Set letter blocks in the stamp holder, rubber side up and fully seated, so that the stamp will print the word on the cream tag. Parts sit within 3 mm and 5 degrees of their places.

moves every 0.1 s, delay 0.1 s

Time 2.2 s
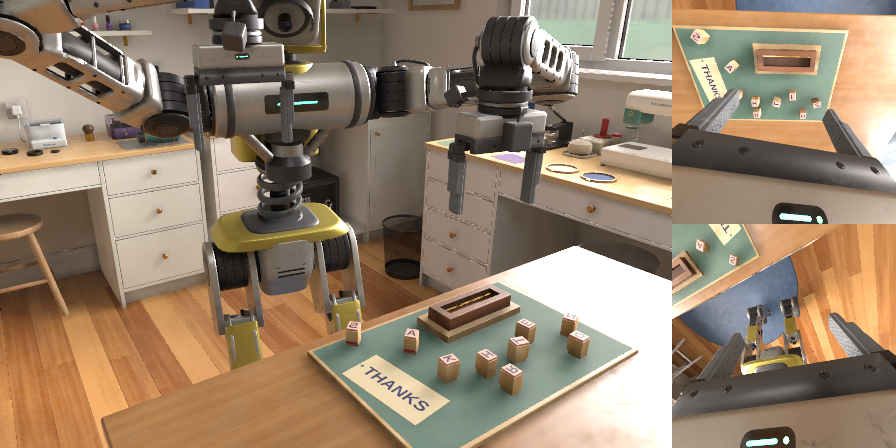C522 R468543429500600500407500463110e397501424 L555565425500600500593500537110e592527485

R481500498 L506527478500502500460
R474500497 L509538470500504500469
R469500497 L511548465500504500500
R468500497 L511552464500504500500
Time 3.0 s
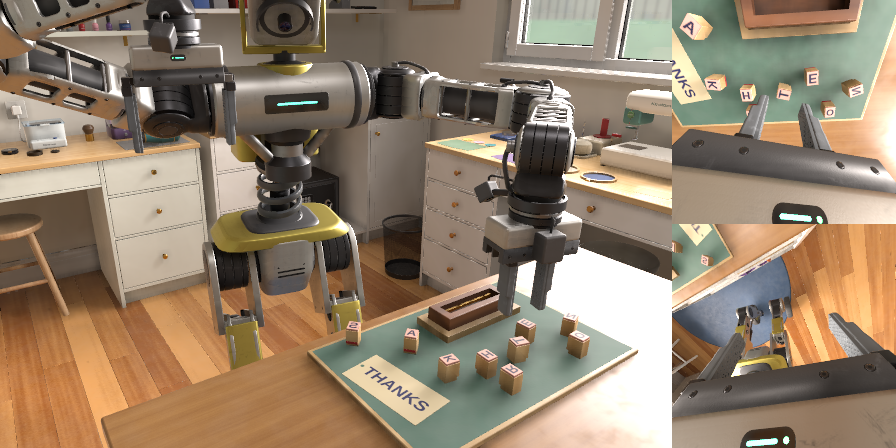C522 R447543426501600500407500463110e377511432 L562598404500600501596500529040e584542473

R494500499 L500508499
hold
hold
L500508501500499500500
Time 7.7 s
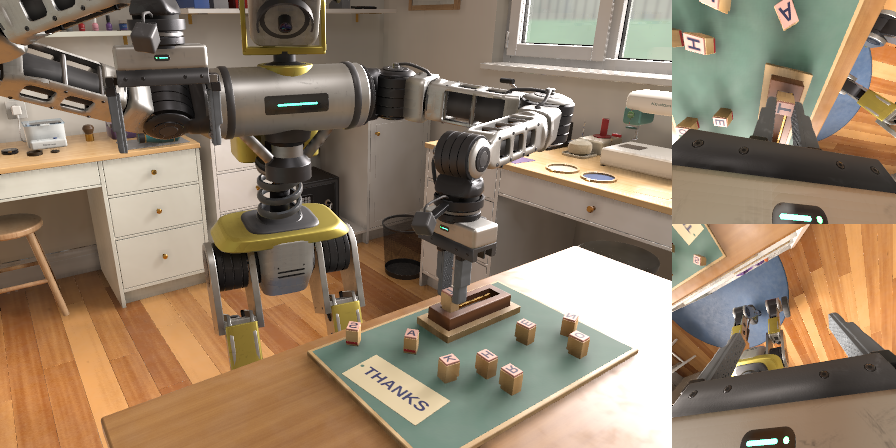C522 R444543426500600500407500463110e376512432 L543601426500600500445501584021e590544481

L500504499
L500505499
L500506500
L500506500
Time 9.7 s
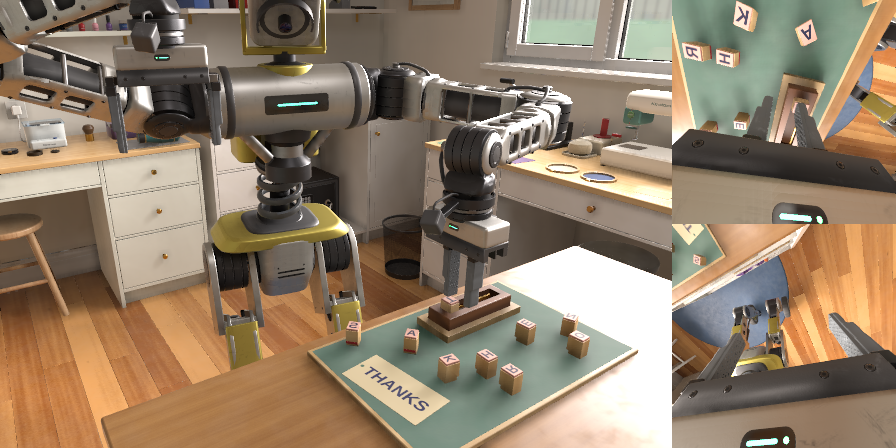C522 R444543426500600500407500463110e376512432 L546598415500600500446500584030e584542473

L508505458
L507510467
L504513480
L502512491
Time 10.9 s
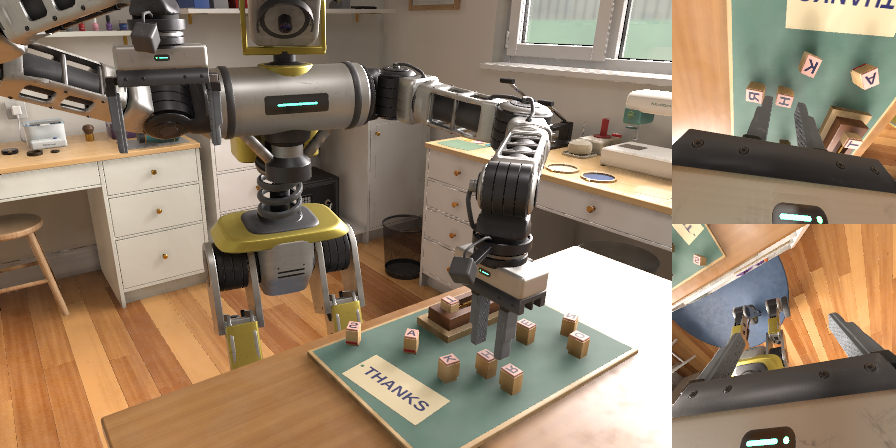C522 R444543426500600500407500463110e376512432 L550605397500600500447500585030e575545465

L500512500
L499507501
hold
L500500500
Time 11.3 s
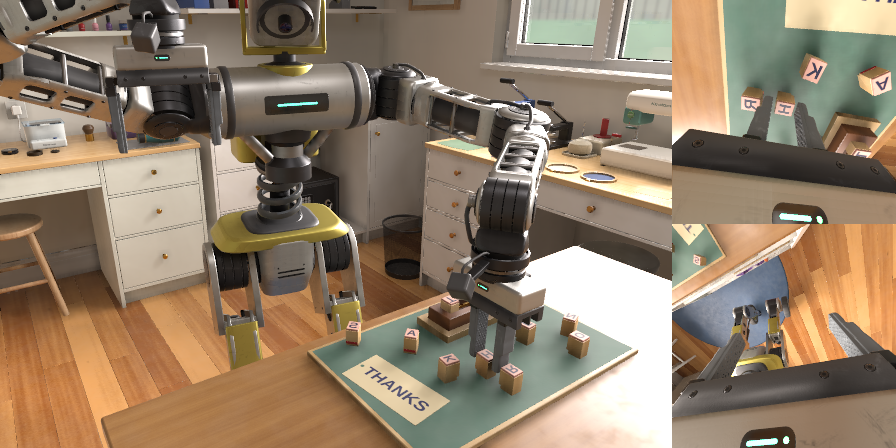C522 R444543426500600500407500463110e376512432 L550609397500600500448500585030e574547465

hold
hold
L500500500500500500470
hold
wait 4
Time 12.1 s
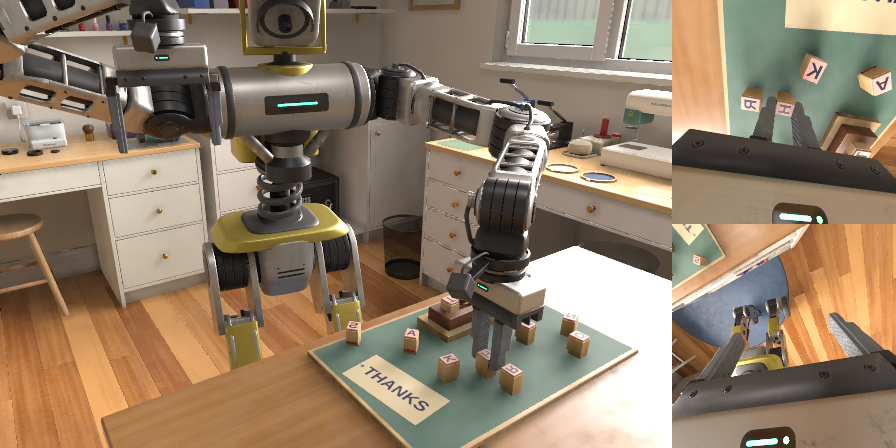C522 R444543426500600500407500463110e376512432 L550609397500600500448500585021e574547465

L500498500
L500491500
L500481500
L500471504
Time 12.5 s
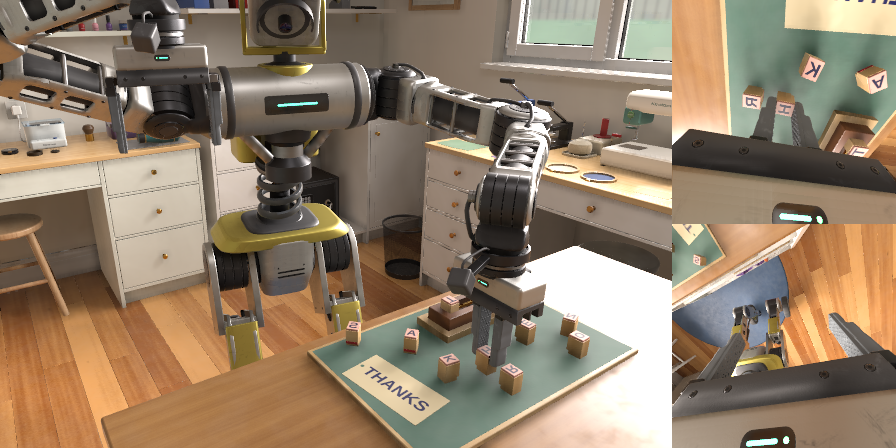C522 R444543426500600500407500463110e376512432 L550606397500600500448500585021e574547465

L500467510
L500474522500499500500
L499484534
L499493544e527495525
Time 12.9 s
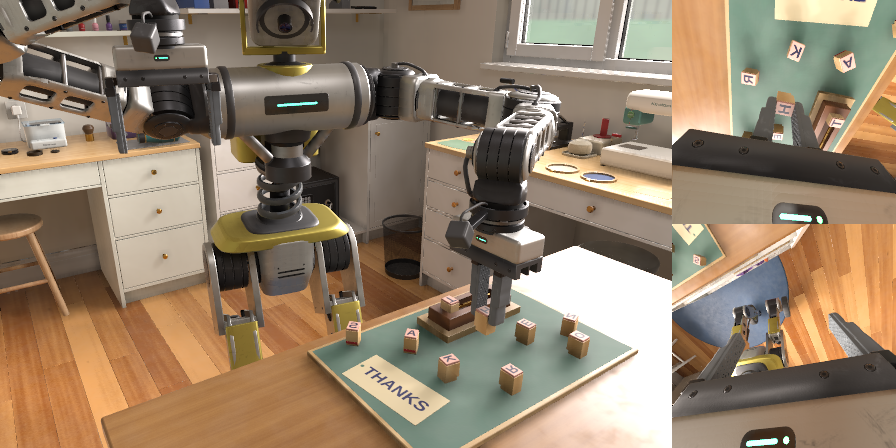C522 R444543426500600500407500463110e376512432 L549594406500600499447501585021e582541471

L499499549501498500500e527496528
L499503547
L499505540501499501500
L499508527
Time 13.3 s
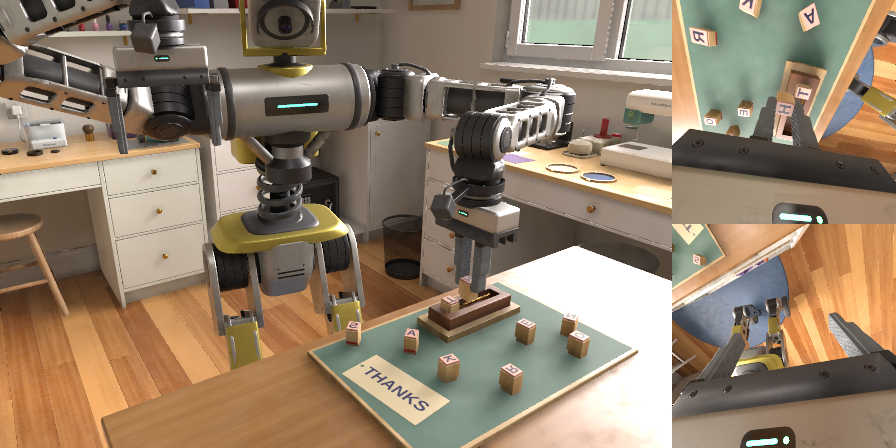C522 R444543426500600500407500463110e376512432 L548594423501600499446501584021e590540480

L499512515
L500512506
L500509502
L500505500
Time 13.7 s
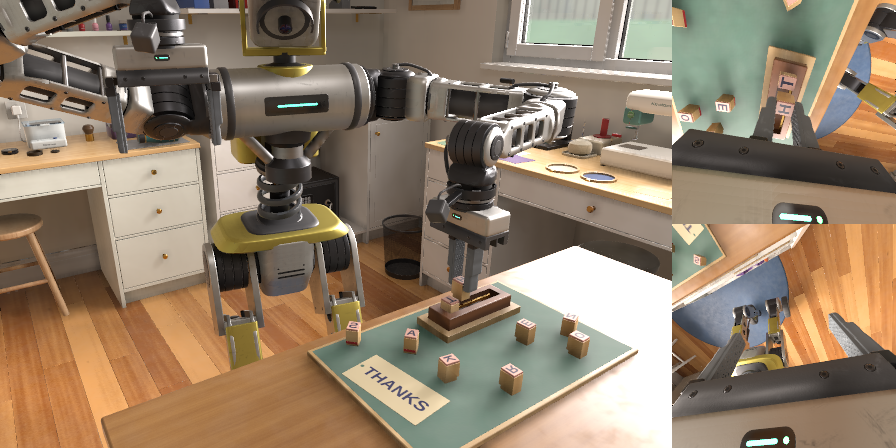C522 R444543426500600500407500463110e376512432 L548598429500600500445500584021e593542485

hold
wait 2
L499500499
L498502499500499500500
L498504498
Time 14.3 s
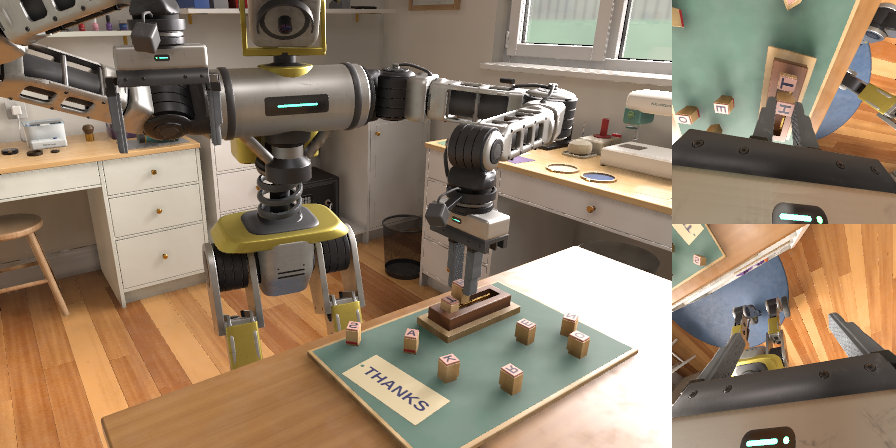C522 R444543426500600500407500463110e376512432 L547599429500600500445500584021e593543485

L499505499
L499505499
L500504499
L500503498
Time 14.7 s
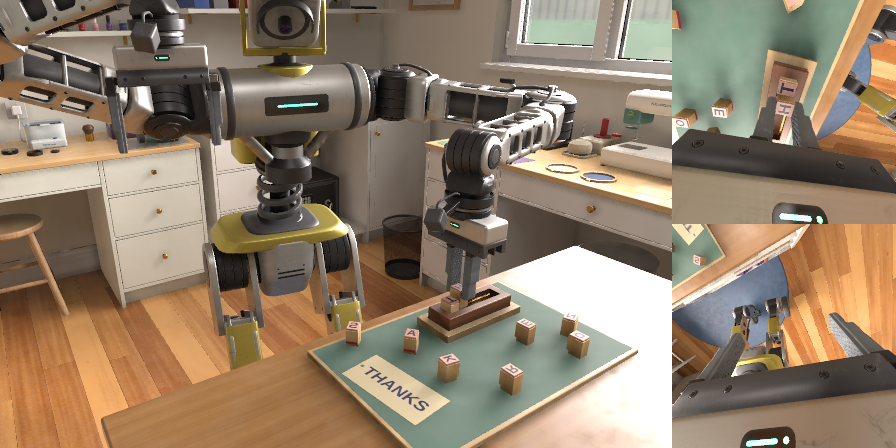C522 R444543426500600500407500463110e376512432 L547601428500600500445500583021e592543484

L500504499
L500505500
L500506500
L500505500
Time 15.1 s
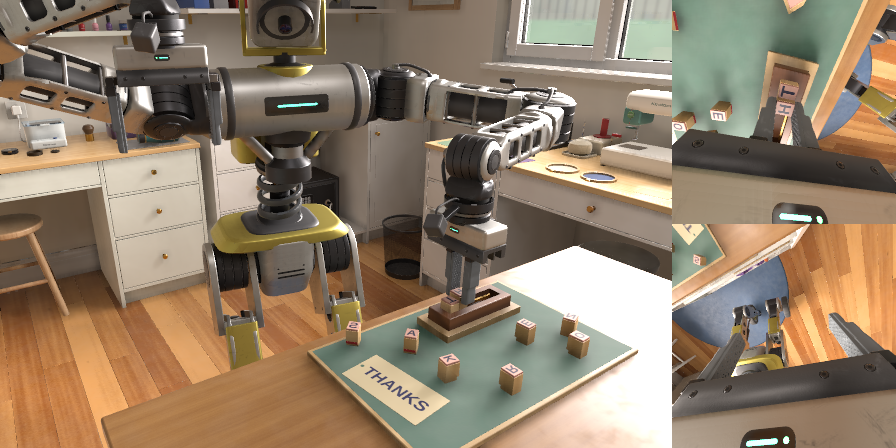C522 R444543426500600500407500463110e376512432 L547603428500600500445500583021e592544484

L500505500
L500504500
hold
L500502500500500500519
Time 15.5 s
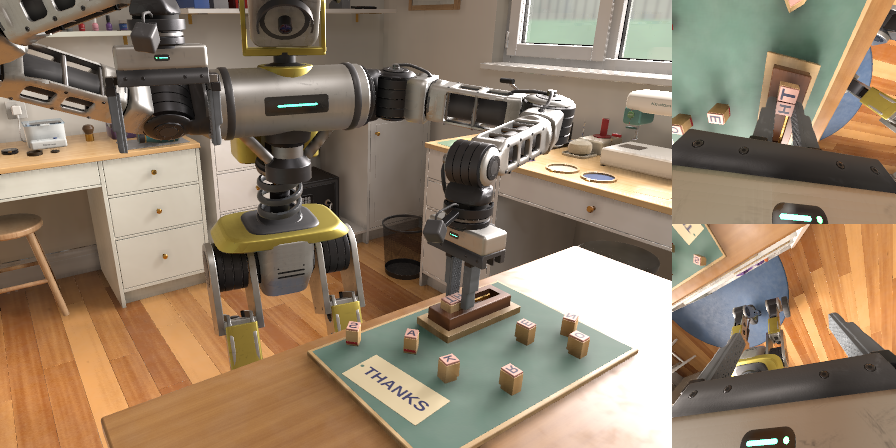C522 R444543426500600500407500463110e376512432 L547605428500600500445500583021e592545484

L500501500
hold
hold
L500499501
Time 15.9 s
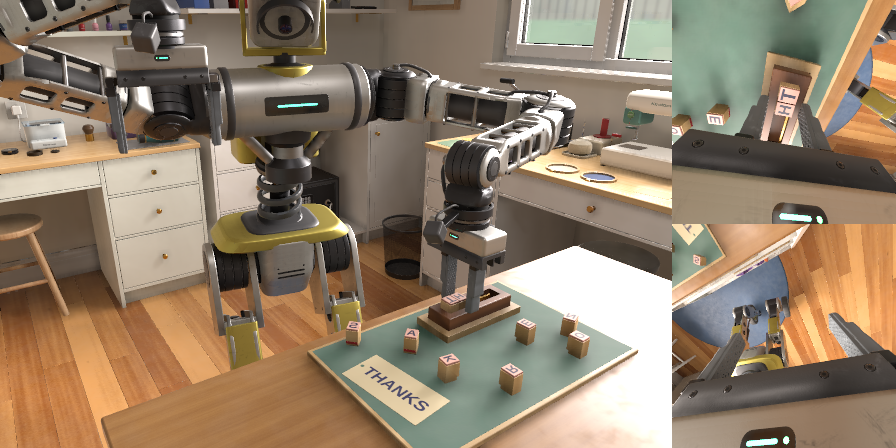C522 R444543426500600500407500463110e376512432 L547605428500600500445500583040e592545484

hold
hold
L500496500
L500491499
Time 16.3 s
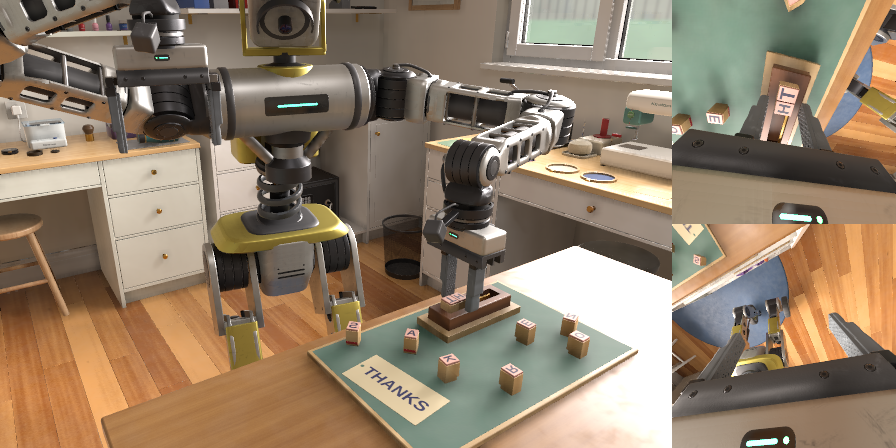C522 R444543426500600500407500463110e376512432 L547604429500600500445500583040e592545484

L499486499500496500500
L497485498500491500500
L493488495500481500500
L489493491500470500500
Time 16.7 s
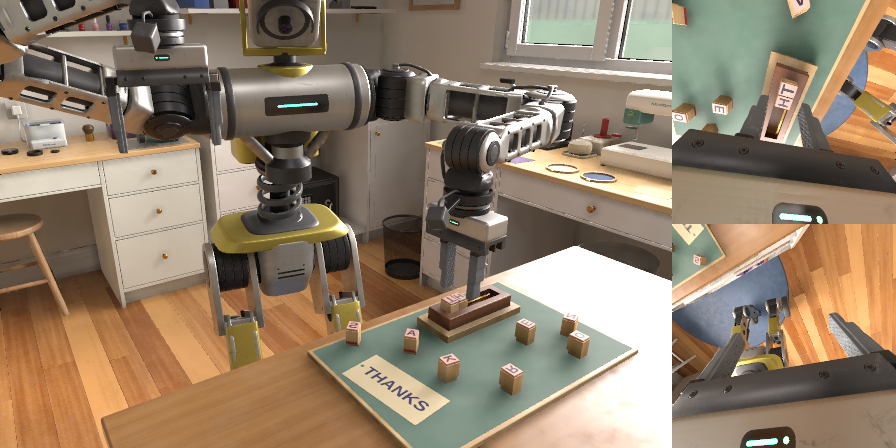C522 R444543426500600500407500463110e376512432 L545598427500600500433500574040e591543483

L486497489500462500500
L485499488500457500500
L485500488500455500500
L485500488500455500500
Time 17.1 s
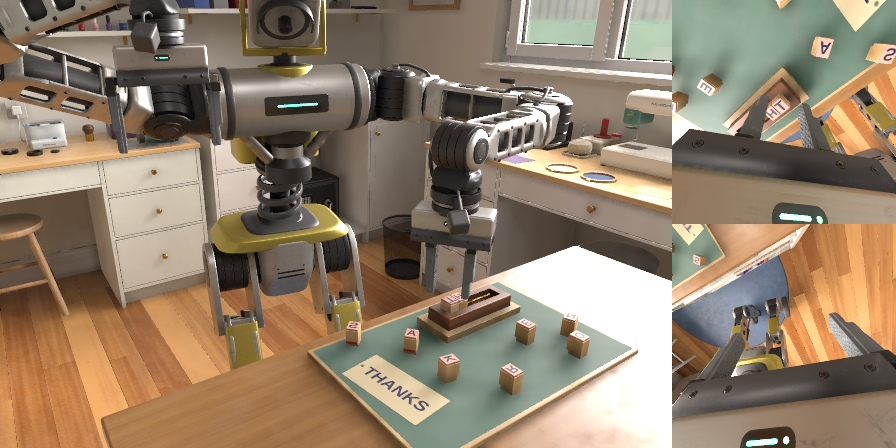C522 R444543426500600500407500463110e376512432 L540597423500600500404500530040e588543478

L484500488500455500500
L484500488500454500500
L484501488500454500500
L485501488500455500500
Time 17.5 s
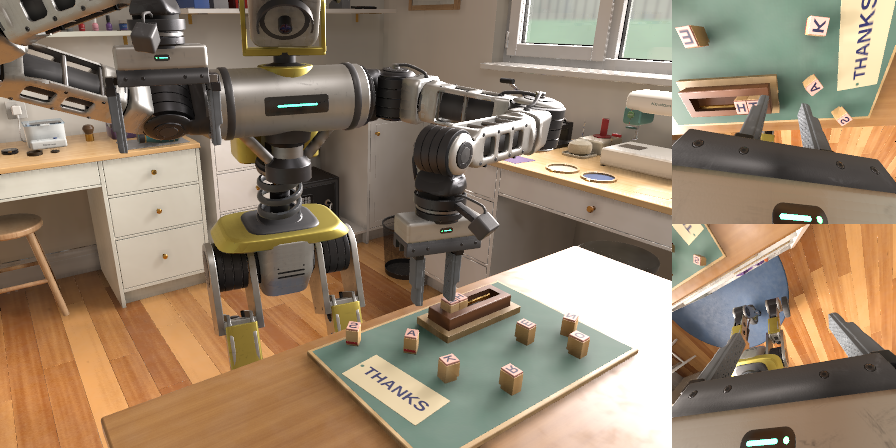C522 R444543426500600500407500463110e376512432 L533598416500600500411500455040e581544470

L485500488500455499500
L485500488499456499500
L487505490499462500500e488499491
L490510493500471501500e491501494
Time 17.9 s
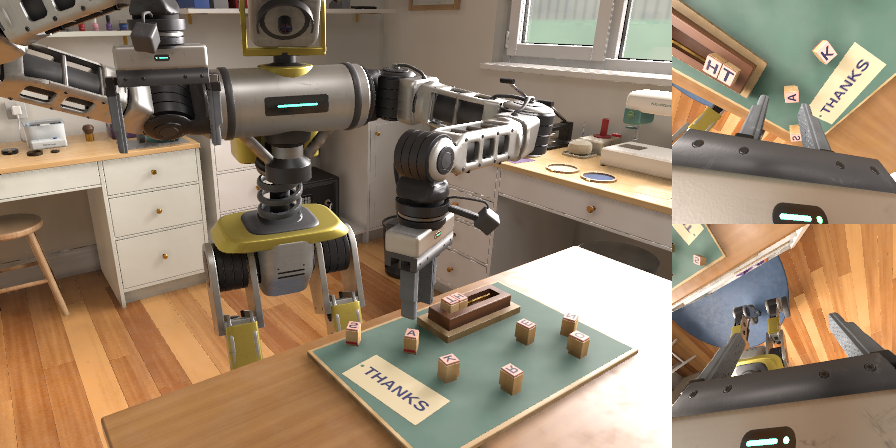C522 R444543426500600500407500463110e376512432 L527599411500600500455500411040e575545465

L495512496500483500500e494506497
L498512498500492500500
L499508499
hold
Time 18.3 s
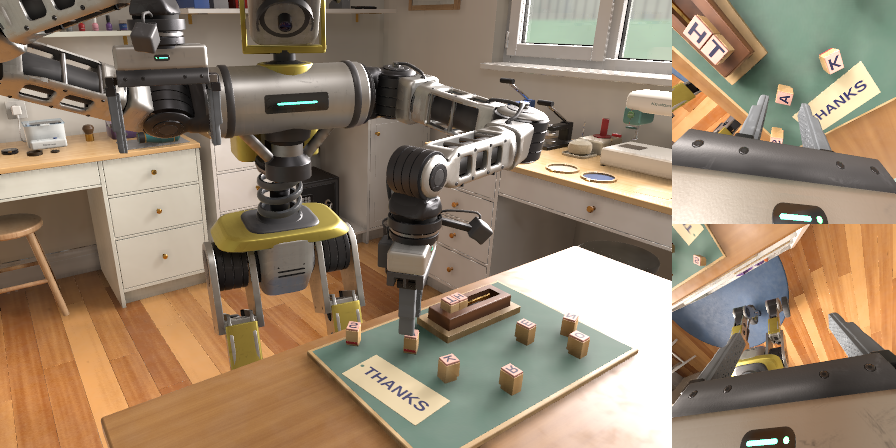C522 R444543426500600500407500463110e376512432 L525603410500600500470500405040e573547464

hold
hold
L501506500
L501512500
L501514500
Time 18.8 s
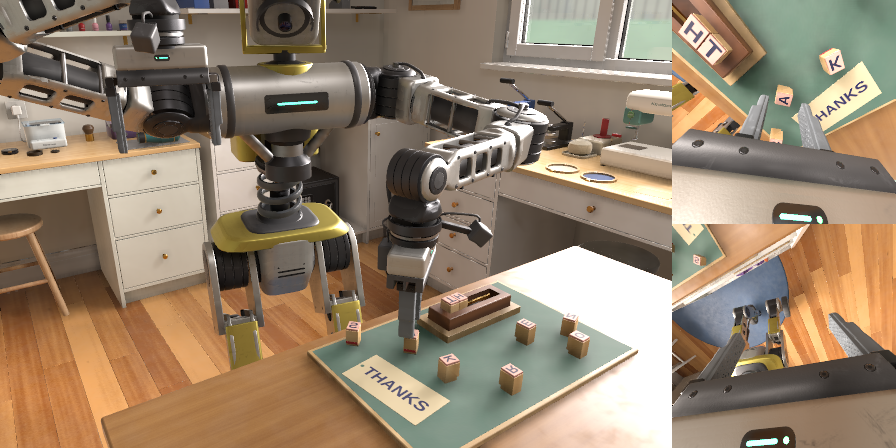C522 R444543426500600500407500463110e376512432 L525605410500600500470500405040e573548464

L500512500499500500489
L500507501
L500503501500500500500
hold
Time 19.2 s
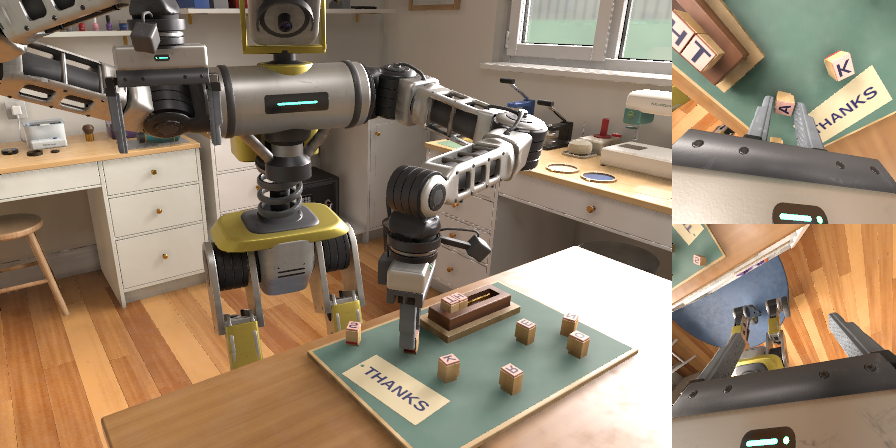C522 R444543426500600500407500463110e376512432 L525609410500600499470500405029e573550464

L500500500500500500471
hold
hold
hold
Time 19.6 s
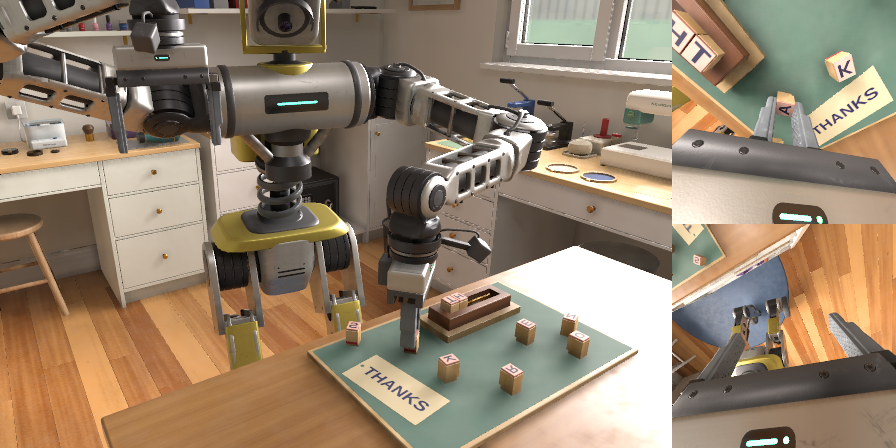C522 R444543426500600500407500463110e376512432 L525609410500600500470500405021e573550464

L500498500
L500490500
L500481500500501500500
L501472501500504500500
L503467502500508500500
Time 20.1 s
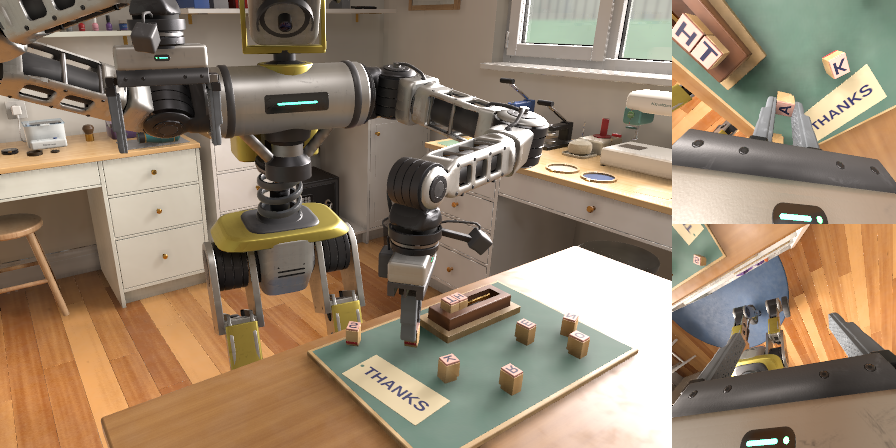C522 R444543426500600500407500463110e376512432 L526605410500600499470500405021e573548464

L508474506501518500500
L512484509501528500500
L515493511500536500500
L517498513500541500500
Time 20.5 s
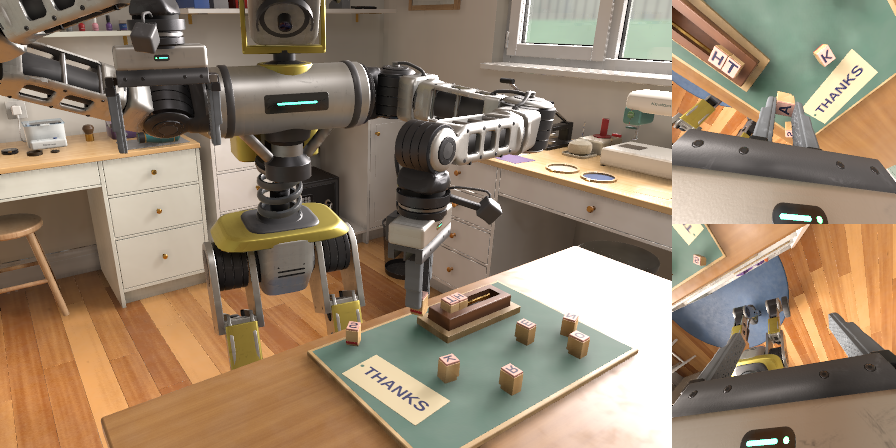C522 R444543426500600500407500463110e376512432 L529594413500600500440500420021e578542468

L518500514500544500500
L518500514500544500500
L518501514500543499500
L518501513501543499500
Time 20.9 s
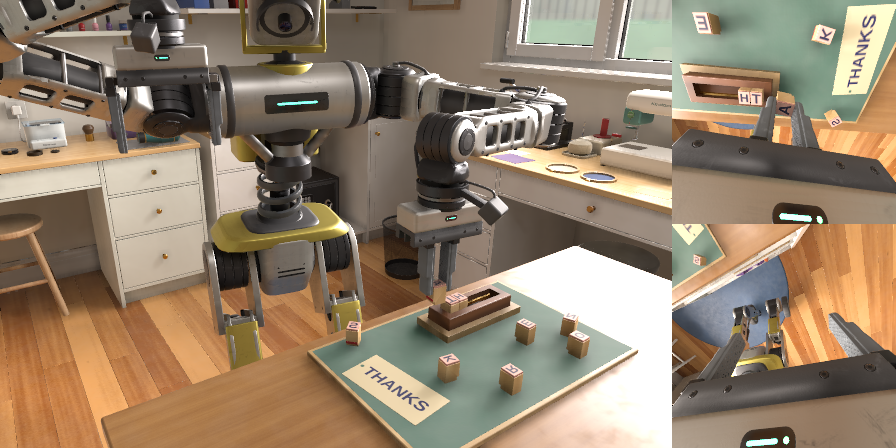C522 R444543426500600500407500463110e376512432 L537593419500600499404500472021e585542475

L518500513501544500500
L518500513500544500500
L518500514500543500500
L518500514501542500500
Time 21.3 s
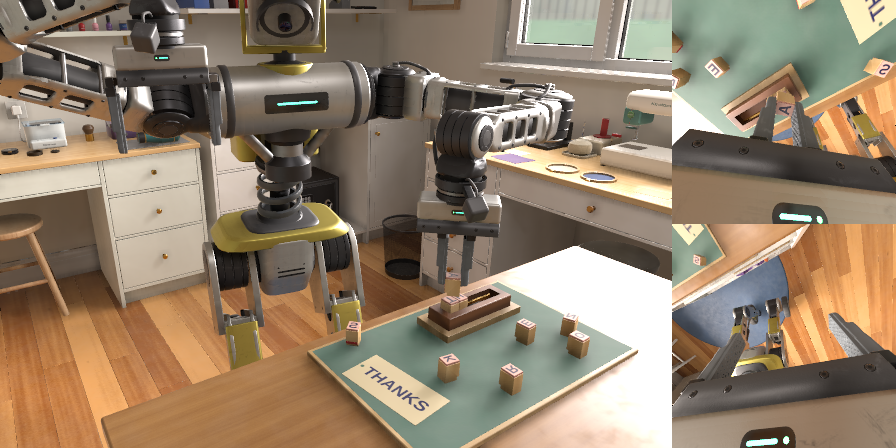C522 R444543426500600500407500463110e376512432 L544594426500600499407501536021e591542482

L516502512501539500500
L514504510500534500500
L509508507500523500500
L505511504500513500500e503499505
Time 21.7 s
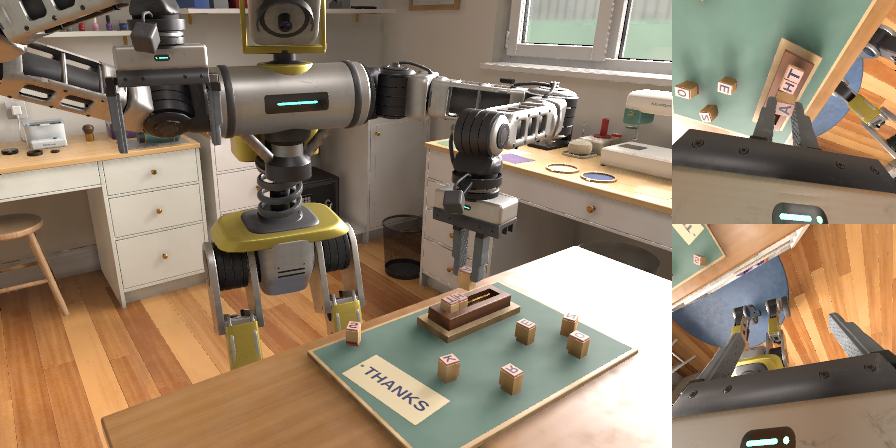C522 R444543426500600500407500463110e376512432 L551595431500600500439500579021e595542489

L502511501500506500500e501501502
L501508500
hold
L500501500
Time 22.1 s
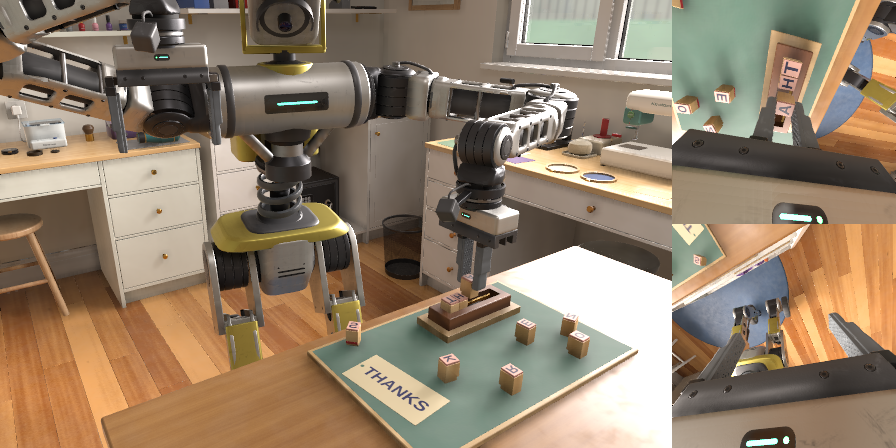C522 R444543426500600500407500463110e376511432 L552599432500600500445500584021e595543489

hold
hold
L499501500
L498503499
L496504498
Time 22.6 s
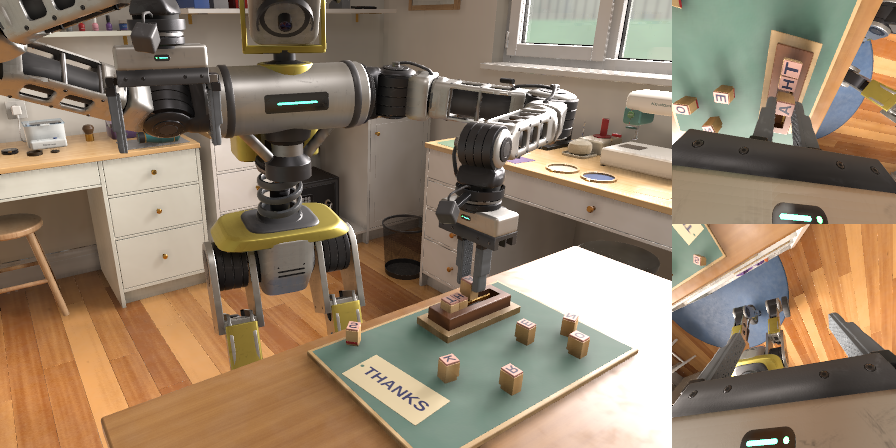C522 R444543426500600500407500463110e376512432 L551600432500600500445500584021e595543489

L497504498
L499505499
L500504499
L500503498
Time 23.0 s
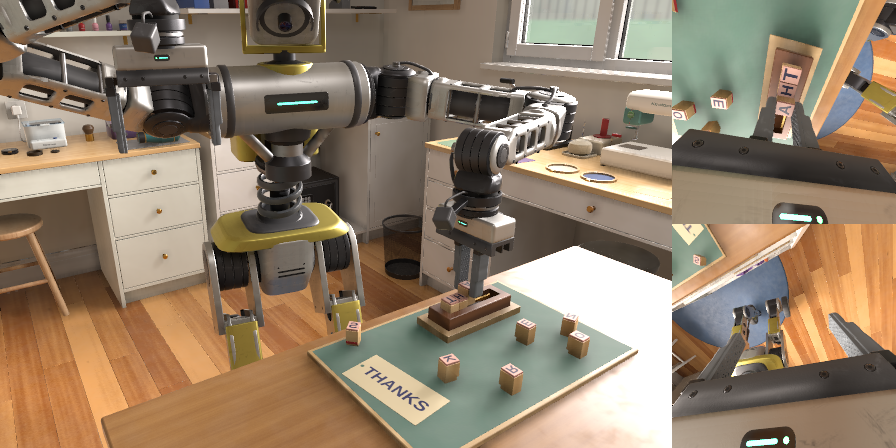C522 R444543426500600500407500463110e376512432 L550601431500600500445500584021e594544488

L500503498
L500504499
L500506500
L499506500
